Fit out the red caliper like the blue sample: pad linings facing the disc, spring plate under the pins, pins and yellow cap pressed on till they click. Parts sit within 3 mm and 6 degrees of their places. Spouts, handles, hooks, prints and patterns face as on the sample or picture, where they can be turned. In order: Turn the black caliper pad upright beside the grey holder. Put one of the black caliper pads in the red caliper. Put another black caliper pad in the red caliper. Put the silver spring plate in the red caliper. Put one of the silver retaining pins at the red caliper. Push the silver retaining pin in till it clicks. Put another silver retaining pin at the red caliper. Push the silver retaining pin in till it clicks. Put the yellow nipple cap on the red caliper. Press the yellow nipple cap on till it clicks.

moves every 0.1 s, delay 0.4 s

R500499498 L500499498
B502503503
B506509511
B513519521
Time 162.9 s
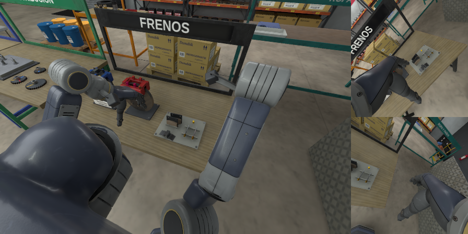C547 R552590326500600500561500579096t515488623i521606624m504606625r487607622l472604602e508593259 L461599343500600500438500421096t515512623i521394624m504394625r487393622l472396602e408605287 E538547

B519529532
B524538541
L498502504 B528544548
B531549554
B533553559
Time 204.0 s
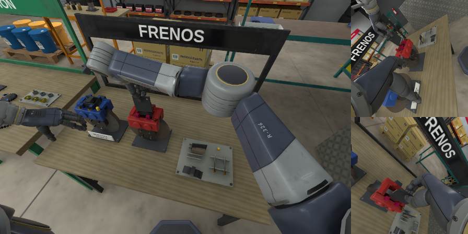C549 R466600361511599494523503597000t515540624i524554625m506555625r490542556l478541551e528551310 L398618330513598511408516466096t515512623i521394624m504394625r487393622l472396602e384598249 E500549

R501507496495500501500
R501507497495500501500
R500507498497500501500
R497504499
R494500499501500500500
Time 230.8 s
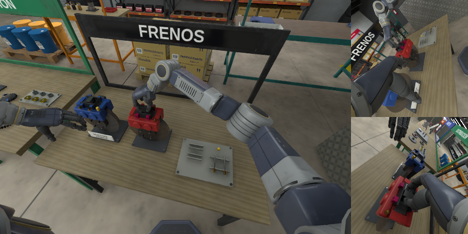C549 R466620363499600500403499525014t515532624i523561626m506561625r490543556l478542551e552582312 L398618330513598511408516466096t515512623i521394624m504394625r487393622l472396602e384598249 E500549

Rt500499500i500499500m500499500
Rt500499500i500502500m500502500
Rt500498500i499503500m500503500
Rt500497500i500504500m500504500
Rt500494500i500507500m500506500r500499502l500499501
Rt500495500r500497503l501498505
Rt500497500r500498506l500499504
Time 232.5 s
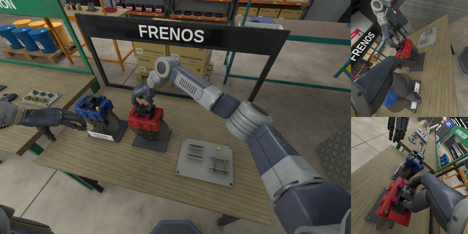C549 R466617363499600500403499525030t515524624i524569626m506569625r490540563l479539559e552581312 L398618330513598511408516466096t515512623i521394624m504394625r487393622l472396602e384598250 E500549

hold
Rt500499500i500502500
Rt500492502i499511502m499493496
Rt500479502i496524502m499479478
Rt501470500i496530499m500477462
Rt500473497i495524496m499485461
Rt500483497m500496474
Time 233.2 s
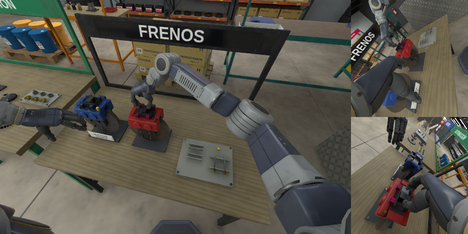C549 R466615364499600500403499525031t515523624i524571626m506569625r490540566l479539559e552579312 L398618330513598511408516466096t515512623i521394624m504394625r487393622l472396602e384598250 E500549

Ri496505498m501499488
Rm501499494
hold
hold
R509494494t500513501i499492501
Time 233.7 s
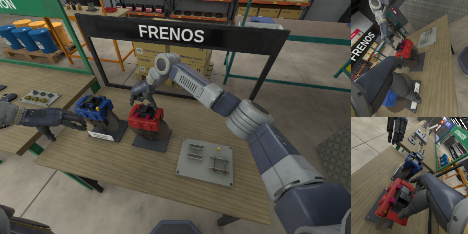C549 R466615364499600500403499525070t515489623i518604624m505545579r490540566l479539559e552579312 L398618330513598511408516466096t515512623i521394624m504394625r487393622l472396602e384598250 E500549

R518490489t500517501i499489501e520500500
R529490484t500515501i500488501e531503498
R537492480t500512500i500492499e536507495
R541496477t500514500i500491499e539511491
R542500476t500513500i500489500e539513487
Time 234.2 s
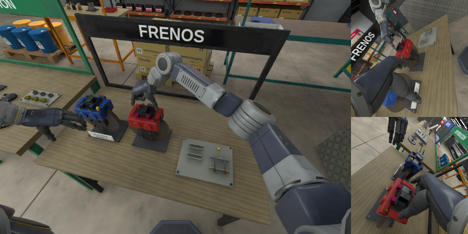C549 R468613362499600500403499525061t515495624i515600626m506543574r490540566l479539559e554580312 L398618330513598511408516466096t515512623i521394624m504394625r487393622l472396602e384598249 E500549

R543505475t500511500i500488500e539515483
R542509476t500509500i500488500
R542513476499499499500t500508500i500488500
R541516477t500498500i500497500
R540519478t501503499i501494499m500500499r500500499l500501499
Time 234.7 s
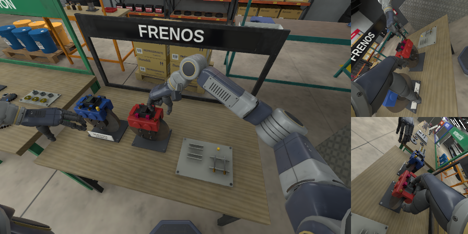C549 R488611351499600501403499525031t515517624i515583625m506543574r490540566l479539559e574584308 L398618330513598511408516466096t515512623i521394624m504394625r487393622l472396602e384598250 E500549

R539521478500499500500t500502500i500496500m500501500r500500501l500501500e527520468
R538524478t500504500e525519465
R536526479t500503500i500497500m500500501l500500501e521520463
R535527480t500505499i500495499m500500499r500500499l501500500e517520462
R535529480t500501500i500499500m499500500r499500500e513519460
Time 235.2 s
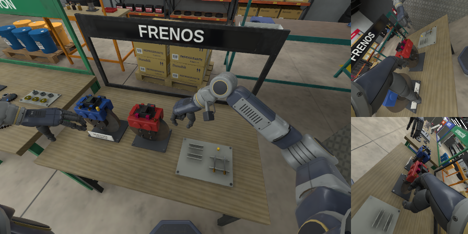C549 R510620339499600500403499524018t515523624i516570625m506543574r490540565l479539559e592595294 L398618330513598511408516466096t515512623i521394624m504394625r487393622l472396602e384598250 E500549

R533531481t500503499i500496499m500500499r500500499
R532532482t500498500i500502500m500500501r500500501
R530534483t500504499i500496499m500500499r500500499
R529536484499499499500t501508498i501492498m500500497r500500497l500500497
R526538485t501512497i502488497e499511468
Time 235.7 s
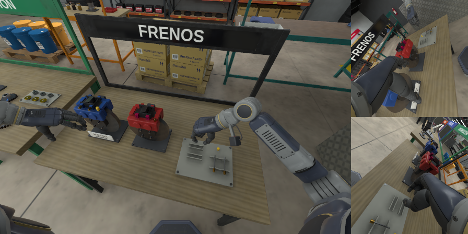C549 R529635328499600500403499524011t515528624i515566625m506544574r490540566l479540559e603607273 L398618330513598511408516466096t515512623i521394624m504394625r487393622l472396602e384598250 E500549

R524539486t499496501i499505501m500500502r500500501l500499501e497509470
R520540489m500500502l500500502e494509475
R515538491m500500502l500500502e493508481
R509531494t500496501m500500501l500500501
R504522497
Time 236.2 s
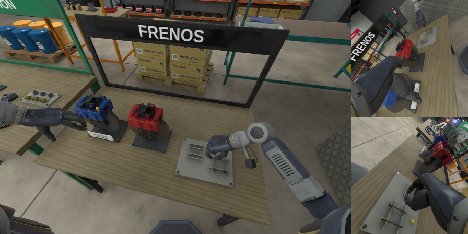C549 R544655320500600500403500523000t516537622i517556623m506544571r490540563l479540557e604616251 L398618330513598511408516466096t515512623i521394624m504394625r487393622l472396602e384598250 E500549

R501512499
hold
hold
R501499499
R501500499
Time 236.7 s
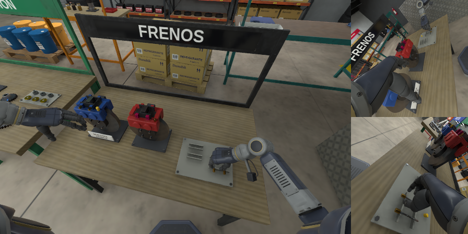C549 R549671317500600499403500523013t515527624i515566625m506544574r490540566l479539560e600620242 L398618330513598511408516466096t515512623i521394624m504394625r487393622l472396602e384598250 E500549

R499505499
R498511498
R498514498501500500500
R500513499t500502500i500498500
R500510499t500504500
R500506499t500502500
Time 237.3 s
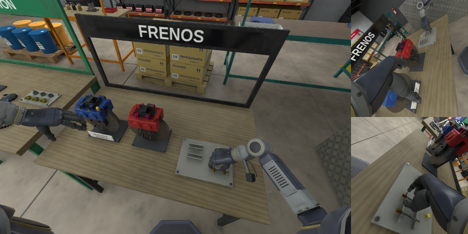C549 R549673317500600499403500523013t515527624i515566625m506544574r490540566l479539560e599620242 L398618330513598511408516466096t515512623i521394624m504394625r487393622l472396602e384598250 E500549

Rt500504499i500497499
Rt501509498i501492498m500500497r500500498l500500498
Rt500501500i500499500m499500500r499500500l501500500
Rt500503500i500498500m500500499r500500499l500500499
Rt500497501i500503501m500500502r500500501l500500501
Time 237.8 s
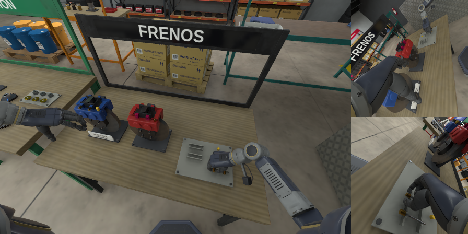C549 R549679317500600500403500523009t515530624i515565625m506544574r490540566l479539560e597622241 L398618330513598511408516466096t515512623i521394624m504394625r487393622l472396602e384598250 E500549

Rt500504499i500496499m500500499r500500499l500500499
Rt500501501i500500501m500500501r500500501l500500501
Rt500503501i500498501
Rt500499500i500502500
Rt500507498i501493498m500500499r500500499l501500499
Rt501513496i502488496m500500497r500500497l501500497
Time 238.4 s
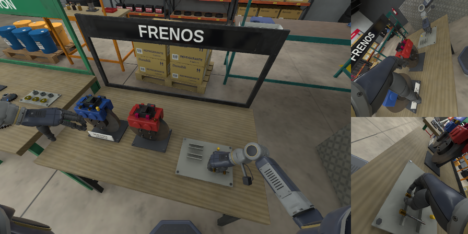C549 R549679317500600500403500523002t515535623i516560624m506543573r490540565l478539559e597622241 L398618330513598511408516466096t515512623i521394624m504394625r487393622l472396602e384598250 E500549

Rt501514496i502487496
Rm500500497r500500497l501500497
Rm500500497r500500497
Rm500500497l501501498
R501498499m500500497r500500497l500500498
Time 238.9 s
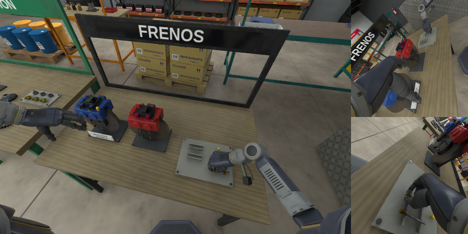C549 R549679317500600500403500523000t515537624i516559625m506544572r490540564l479539558e597622241 L398618330513598511408516466096t515512623i521394624m504394625r487393622l472396602e384598250 E500549

R500495499
R499486499m500500497r500501497l500500498
R496477499
R485468498m500500497r500501498l500501498
R473463497
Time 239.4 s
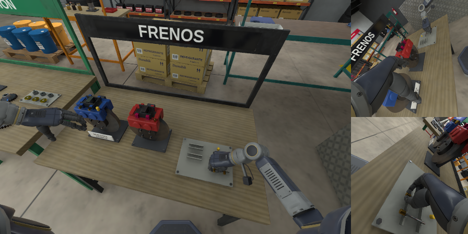C549 R549678317500600500403500523000t515537624i516559625m507544568r490540560l479539554e597622241 L398618330513598511408516466096t515512623i521394624m504394625r487393622l472396602e384598250 E500549

R465462497e502497519
R461464497m500501498r499501499l500501499e501497524
R459466497e497498528
R459467497e494497533
R458468498r500502499l500501500
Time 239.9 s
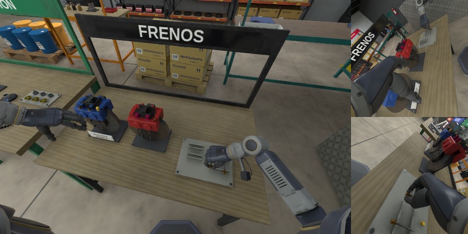C549 R540663316500600500403500523000t515537624i516559625m507544564r490541557l479540552e599621244 L398618330513598511408516466096t515512623i521394624m504394625r487393622l472396602e384598250 E500549

R457469498
R457470499
R457471500500500501500
R456472501e478484547
R455473502e474480547
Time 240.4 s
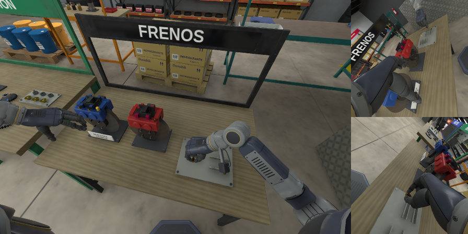C549 R517645315501600500403501523000t515537624i516559625m507545562r490543556l478542551e597619260 L398618330513598511408516466096t515512623i521394624m504394625r487393622l472396602e384598250 E500549

R454474503e469479544
R454476505e465479539
R453478508e462478535
R454482511e460478530
R458489515e463481522
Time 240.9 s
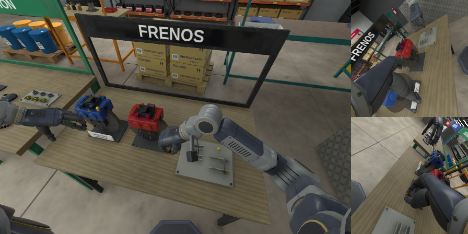C549 R493630317500600500403500523000t515537624i516559625m507545562r490543556l478542551e586611285 L398618330513598511408516466096t515512623i521394624m504394625r487393622l472396602e384598250 E500549

R465495519
R480500519
R493502515
R500502508
hold
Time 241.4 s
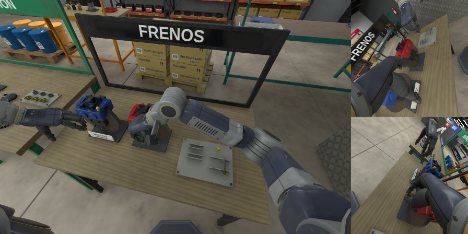C549 R468621323500600499403500523000t515537624i516559625m507545562r490543556l478542551e566599303 L398618330513598511408516466096t515512623i521394624m504394625r487393622l472396602e384598250 E500549

hold
hold
R502502500503502499500
R503504501505504499500
R503503502504503499500
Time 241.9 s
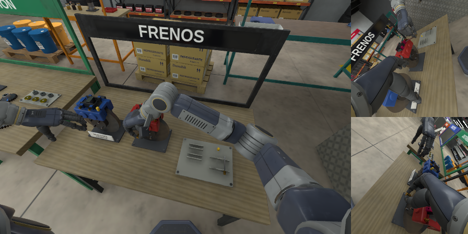C549 R464622329500600500403500523000t515537624i516559625m507545562r490543556l478542551e560597305 L398618330513598511407516466096t515512623i521394624m504394625r487393622l472396602e384598250 E500549

R502500503
R502499504
R502499505
R503499506
R503499506t503512496
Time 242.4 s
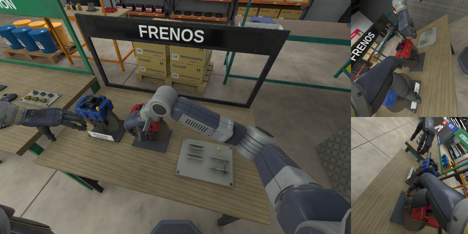C549 R465623330501600505404500527000t515537624i516559625m507545562r490543556l478542551e561598305 L398618330513598511408516466096t515512623i521394624m504394625r487393622l472396602e384598250 E500549

hold
hold
hold
R503499506t503520491i503481492m500500501r500500501
R505499513t504527487i505474488
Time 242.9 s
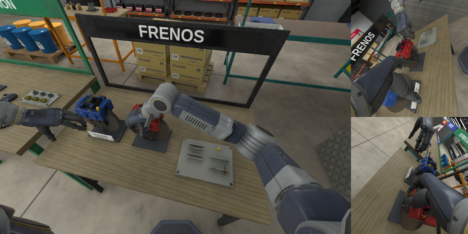C549 R466623333501600505404500527000t516537624i516559625m507545562r490543556l478542551e561597305 L398618330513598511408516466096t515512623i521394624m504394625r487393622l472396602e384598250 E500549

R505499517t504527487i505473487
R505499516r500500499
R505499515
R505499514m500500499
R503499507
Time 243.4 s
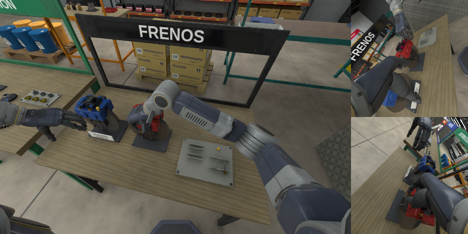C549 R467623337501600505404500526000t516539623i516559625m507545563r490543557l478542551e561596306 L398618330513598511408516466096t515512623i521394624m504394625r487393622l472396602e384598250 E500549

R502499501t501520491i503479491e501497502
R502500500t500507498i501492498m500500501
R502500500500500500500t500499500i499501500m500500501
Rt499498500i498502500
Rt499497500i499503500
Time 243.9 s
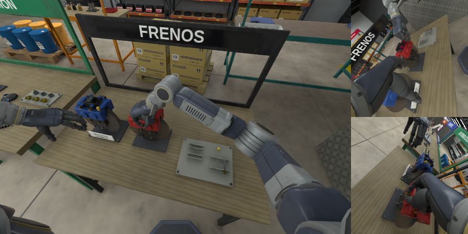C549 R468623343501600504403500526000t517539623i517559625m507545562r490543556l478542551e561595307 L398618330513598511408516466096t515512623i521394624m504394625r487393622l472396602e384598250 E500549

Rt499497500i499503500
hold
Rt499495500i499501500m500499504r500499502l500499501
R501500497m500500506r500498506l501498505
R498501489498498501500t499496500i499500500m500499504r500499505l500499503
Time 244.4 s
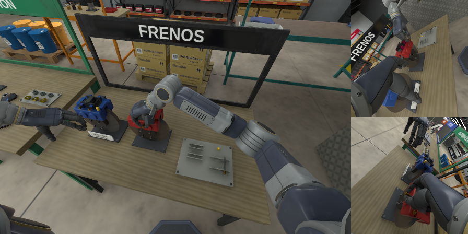C549 R468622343501600504403500526003t517535624i517562625m507545563r490543556l478542551e561594307 L398618330513598511408516466096t515512623i521394624m504394625r487393622l472396602e384598250 E500549

R496502481496497501500m500498504r500499503l501499505
R494503479496497501500m500499504r500498504l501499504
R493503482i500501500m500499504
R490503489t499499501l500500502
R489502497m499500502r500500502l500500501
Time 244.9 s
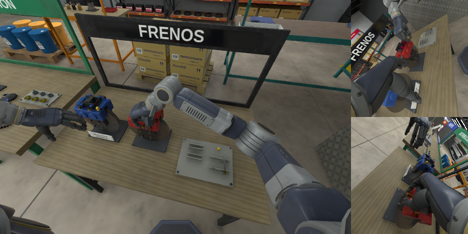C549 R467623340501600502403500524009t516530624i516564625m507544568r490541561l478540555e561595306 L398618330513598511408516466096t515512623i521394624m504394625r487393622l472396602e384598250 E500549

R493500504m499501501
R498499509m500501501r500501501
R502497512m500501501
R504494513
R505495513
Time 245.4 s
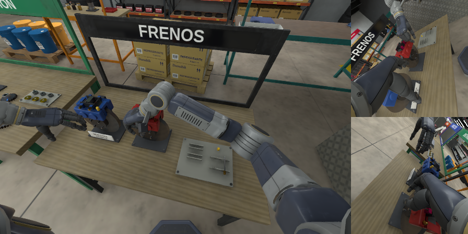C549 R462625335500600500403500522010t515528625i516565625m506542573r490539565l479539559e558597306 L398618330513598511408516466096t515512623i521394624m504394625r487393622l472396602e384598250 E500549

R504497513
R505499515e499493503
R506499518t493501499
R507500520t490501499
R507500521
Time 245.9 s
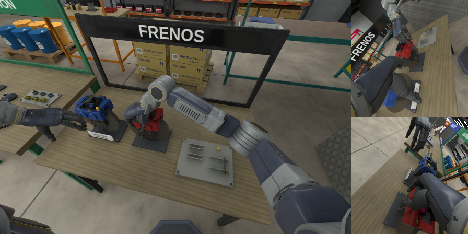C549 R463623341500600499403500522011t519528625i516565625m506543574r490540566l479539559e556594307 L398618330513598511408516466096t515512623i521394624m504394625r487393622l472396602e384598250 E500549

R507500521t487501499
R507499521t486501499
R507499520t484501499
R507500518t483502499
R507500515
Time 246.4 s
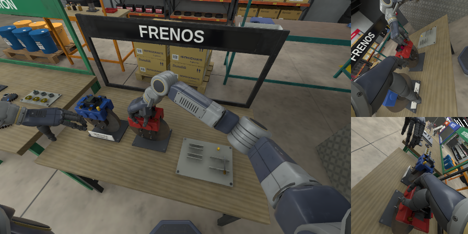C549 R464623349500600499403500523011t525528624i516565625m506543574r490540566l479539559e555592309 L398618330513598511408516466096t515512623i521394624m504394625r487393622l472396602e384598251 E500549

Rt477503499
Rt475503498
Rt473504497
R506501511t472505497
R504501502t471505497
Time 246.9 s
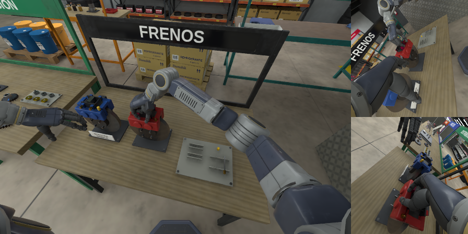C549 R465623354500600499403500523012t528527624i516565625m506543574r490540566l479539559e554590311 L398618331513598512408517466096t515512623i521394624m504394625r487393622l472396602e384598252 E500549

R502500492t473503497i499501500
R500499485t473503496e507503499
R501496479t479502496
R511493472
R523494466t494500498
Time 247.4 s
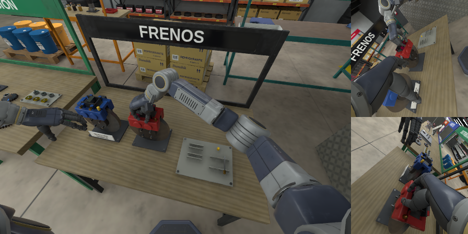C549 R465623352500600499403500523011t519528625i516565625m506543574r490540566l479539559e554591310 L398618331513598512408516466096t515512623i521394624m504394625r487393622l472396602e384598251 E500549

R536501466t508498502
R544508471500500500500t514497503e539520480
R548515477t515498503e541521474
R549518481t511499502e538522470
R550519483e535523465
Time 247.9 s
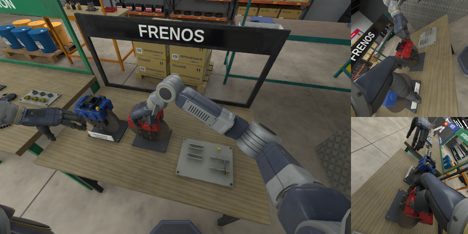C549 R470622337500600500403500523010t496530621i515566625m506543574r490540566l479539559e562595306 L398618330513598511408516466096t515512623i521394624m504394625r487393622l472396602e384598250 E500549

R550520484e532522461
R549521485e529519458
R549521487
R549522489
R549523489
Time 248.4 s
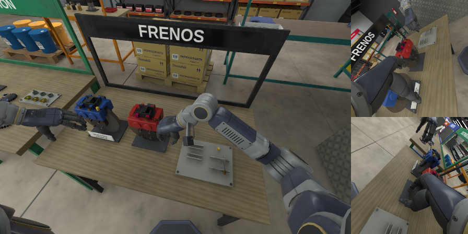C549 R496630326500600500403499523012t514527625i515566625m506543574r490540566l479539559e583608291 L398618330513598511408516466096t515512623i521394624m504394625r487393622l472396602e384598250 E500549

R549524490
R548525491e510508458
R548525491e508505462
R548526492e505503465
R547527492e503502469
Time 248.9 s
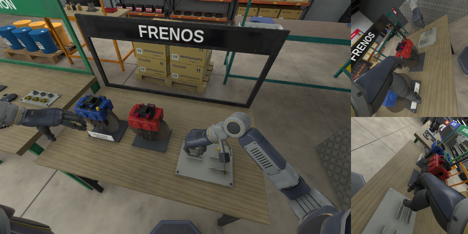C549 R522643320499600500403499523012t515527625i515566625m506543574r490540566l479539559e595618265 L398618330513598511408516466096t515512623i521394624m504394625r487393622l472396602e384598250 E500549

R546529493e502501474
R543531494e501500479
R537531495
R526528496
R514522497
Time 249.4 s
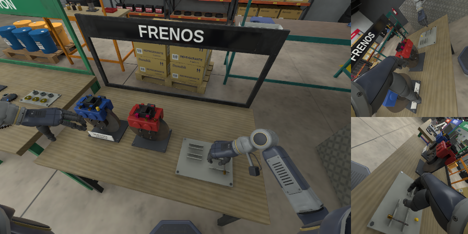C549 R548657316500600500403500523012t515527625i515566625m506543574r490540566l479539559e598621244 L398618330513598511408516466096t515512623i521394624m504394625r487393622l472396602e384598250 E500549

R505512499
hold
R500500499
hold
R500500499
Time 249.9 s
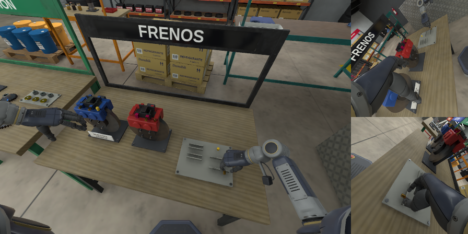C549 R562672314500600500403500523012t515527625i515566625m506543574r490540566l479539559e597622236 L398618330513598511408516466096t515512623i521394624m504394625r487393622l472396602e384598250 E500549

R499505499
R498511498
R498514498
R499513499t500502500i500499500
R500509499t501506499i501495499m500500499
R500505499t500501500i500499500m500500501
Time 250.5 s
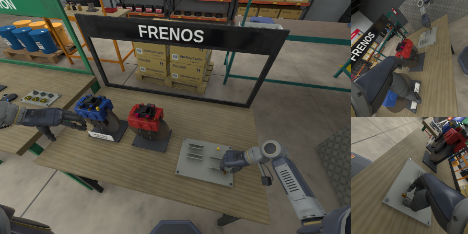C549 R561673314500600500403500523012t515527625i515566625m506543574r490540566l479539559e596622236 L398618330513598511408516466096t515512623i521394624m504394625r487393622l472396602e384598250 E500549

R500503499i500499500m500500501
Rm500500501
hold
Rt500505500i500496500
Rt500506500
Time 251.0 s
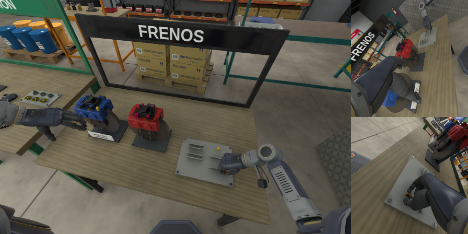C549 R561679314500600500403500523007t515531624i515564625m506543574r490540566l479539559e594624236 L398618330513598511408516466096t515512623i521394624m504394625r487393622l472396602e384598250 E500549

Rt500506500i500495500
Rt500505500i501495500
Rt500505500i501495500
Rt500503499i500497499
Rt501508497i501492497m500500498r500500499l500500499
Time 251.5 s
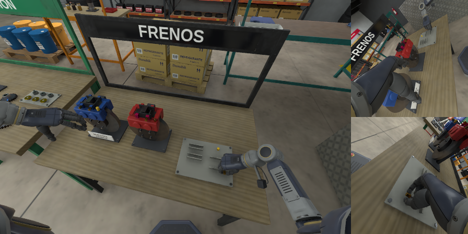C549 R561679314500600500403500523003t515534625i515561625m506543575r490540566l479539559e594624236 L398618330513598511408516466096t515512623i521394624m504394625r487393622l472396602e384598250 E500549

Rt501513495i502487495m500500497r500500497l500500497
Rt501515495i502487495m500500497l501500497
Rt501515495i502486495m500500497r500500497
R501499499m500500497r500500497l501501498
R501497499m500500497l500500498
